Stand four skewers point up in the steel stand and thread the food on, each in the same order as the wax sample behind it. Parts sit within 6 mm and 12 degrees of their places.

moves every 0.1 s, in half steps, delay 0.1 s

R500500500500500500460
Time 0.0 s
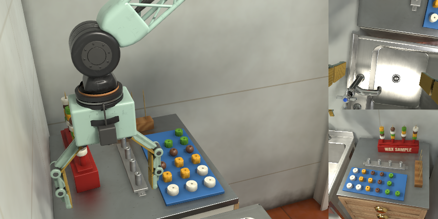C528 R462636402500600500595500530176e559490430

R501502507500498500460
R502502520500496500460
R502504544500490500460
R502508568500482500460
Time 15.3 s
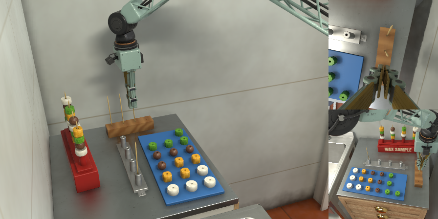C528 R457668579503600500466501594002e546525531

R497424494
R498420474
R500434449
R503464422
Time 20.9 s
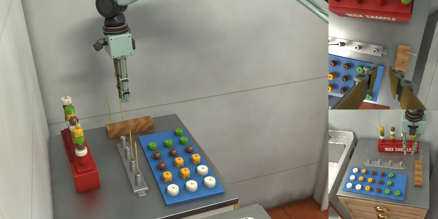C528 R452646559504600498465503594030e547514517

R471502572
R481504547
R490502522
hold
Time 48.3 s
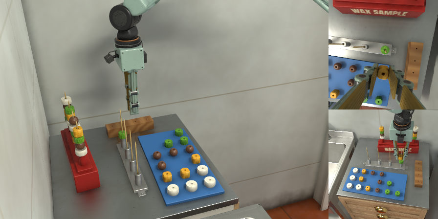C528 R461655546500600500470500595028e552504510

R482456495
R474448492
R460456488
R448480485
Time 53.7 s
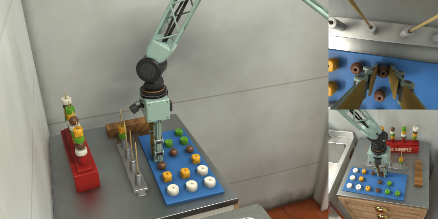C528 R483691520501600500473500596030e545508501

hold
R500486500500500500496
R499468501
R494438508
R485418519
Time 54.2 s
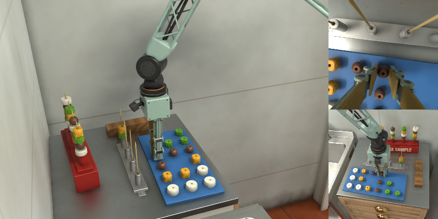C528 R483688520500600500473500596029e547506501

R470414538
R453424556499498499500
R443436571
R441438575500498500500
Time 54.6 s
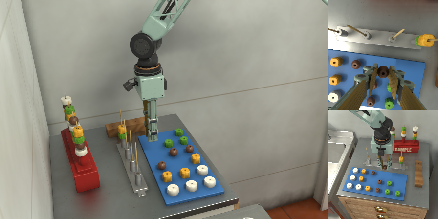C528 R477671527500600500472500596029e553499502

R443444571501496501500
R447448567
R459462550
R476476533
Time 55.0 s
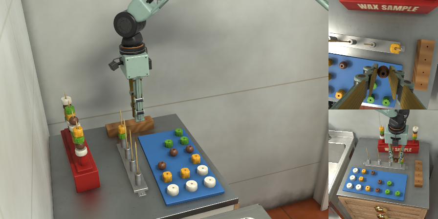C528 R465658542501600499470502595029e552503509

R489492515
R495498507
hold
hold
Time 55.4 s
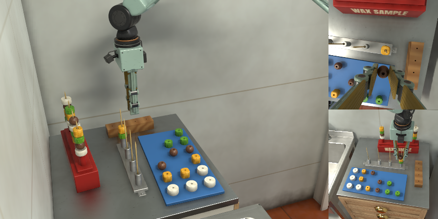C528 R461655546500600499470501595029e552504511

R497488500
R493474498
R485454495
R475446493
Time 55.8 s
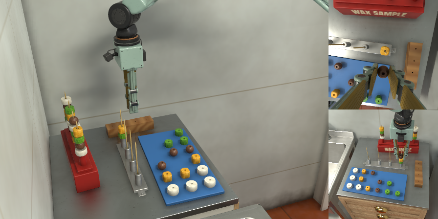C528 R461653546500600500470500595029e552503510

R458458489
R448480485
R455508486
R472524490501498501500
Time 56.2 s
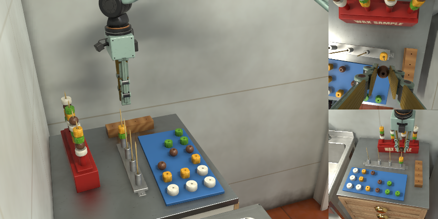C528 R453644544501600500470501595029e550504508

R487532498
R497536500
R500548500
R500562500
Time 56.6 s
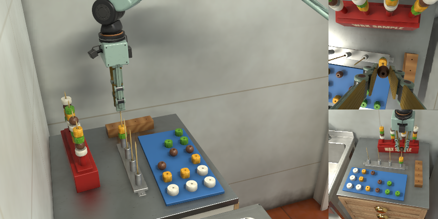C528 R449650542501600500469500595029e547509508

R500574500
R501570499
R501548499
R500528500501500501511
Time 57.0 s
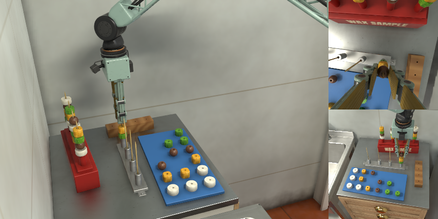C528 R449664542501600500469500595029e543515509

R500512500
hold
hold
hold
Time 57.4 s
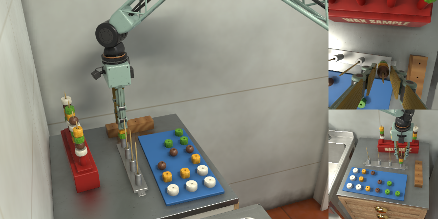C528 R449668542500600500469500595041e541517509

hold
R512500505
R529500509500500500511
R553498508
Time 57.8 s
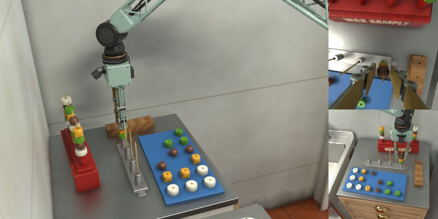C528 R450668542500600500469500595041e542516509

R568498501
R567504472
R556510439499502499500
R546514413
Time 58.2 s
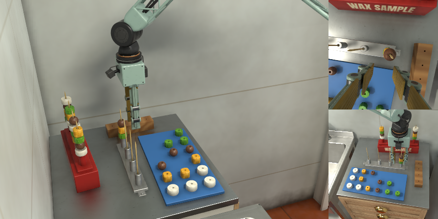C528 R463668542499600500470499595052e548508510

R545516403
R545516400
R545518400497502497500
R543516402
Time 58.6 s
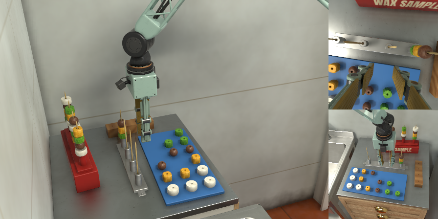C528 R473671523499600501470499596052e551500499

R545516400
R544518399
R543516402497502497500
R543516402
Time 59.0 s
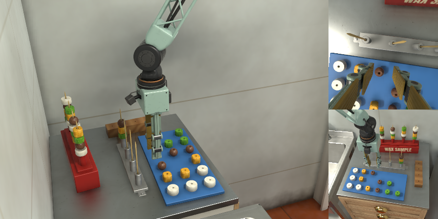C528 R482675502499600501471499596052e552496488

R543516402
R542516406
R537514416
R527510438
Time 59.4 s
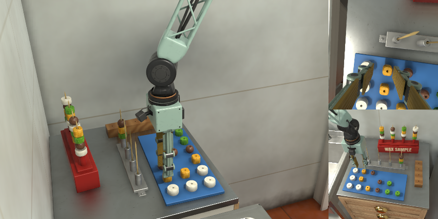C528 R492679482499600501472499596052e553493475

R518506460
R508504482
R503502494499502499500
hold
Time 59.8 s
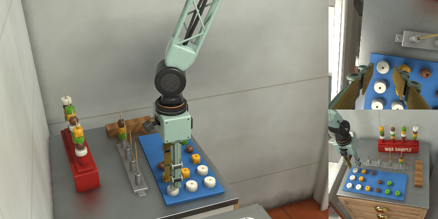C528 R496680472500600501472499596052e553492469

hold
R499510501
R500524500
R500536500
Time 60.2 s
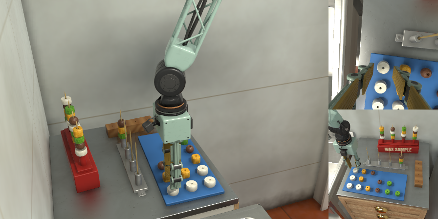C528 R496681472500600500473500596052e553492469

R500542500
R500538500499500501500
R500530500
R500514500
